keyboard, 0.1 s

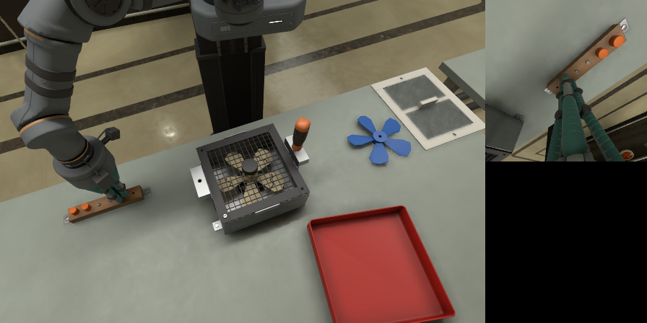R -348 653 287, 0 100 0, -94 0 -34, 8. Base. Camera 687, -4 86 50, 100 4 0

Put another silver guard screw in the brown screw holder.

> x2
